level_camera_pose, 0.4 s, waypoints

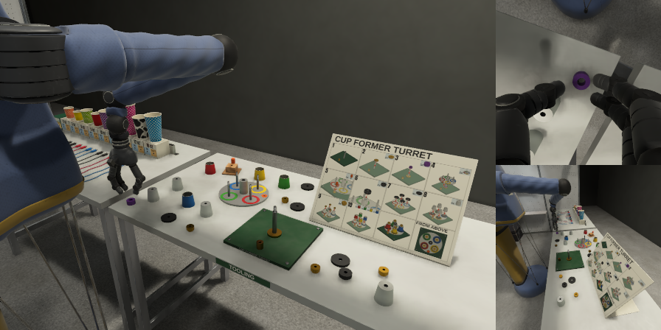R -474 639 1232, 1 100 0, -94 1 34, 38, tips 0 -31 176, 15 30 178, -15 30 178. Base. Camera 710, -1 40 91, 100 2 0
R381660558501600500406501534038t500500500i500500500m500500500 B500500500

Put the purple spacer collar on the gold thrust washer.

R381671560500600500406500534039i500499500
